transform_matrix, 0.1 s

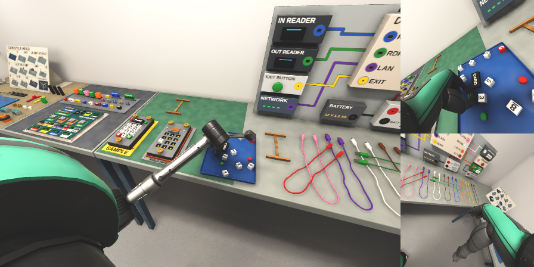R 289 -398 362, -1 1 -100, 94 -34 -1, 96, tips 15 -12 123, 21 106 124, 4 106 125, -13 107 122, -28 104 102. L 515 250 26, 6 2 -100, -85 -52 -6, 6, tips 15 -32 125, 15 -62 126, 7 -44 74, -10 -40 66, -21 -39 60. Base. Camera 96 47 506, 64 43 -64, 54 -84 -3
right matrix: 0.336 0.942 -0.010 0.289 0.942 -0.336 0.007 -0.398 0.003 -0.011 -1.000 0.362; gripper: 0.096; thumb: 0.015 -0.012 0.123; index: 0.021 0.106 0.124; middle: 0.004 0.106 0.125; ring: -0.013 0.107 0.122; little: -0.028 0.104 0.102
left matrix: 0.516 -0.855 0.058 0.515 -0.856 -0.516 0.016 0.250 0.017 -0.058 -0.998 0.026; gripper: 0.006; thumb: 0.015 -0.032 0.125; index: 0.015 -0.062 0.126; middle: 0.007 -0.044 0.074; ring: -0.010 -0.040 0.066; little: -0.021 -0.039 0.060
base: 0.000 0.000 0.000

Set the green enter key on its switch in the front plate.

left matrix: 0.516 -0.855 0.058 0.515 -0.857 -0.516 0.016 0.250 0.016 -0.057 -0.998 0.026; gripper: 0.000; thumb: 0.016 -0.038 0.123; index: 0.016 -0.057 0.124; middle: 0.007 -0.044 0.072; ring: -0.010 -0.041 0.065; little: -0.021 -0.039 0.058
base: 0.000 0.000 -0.001
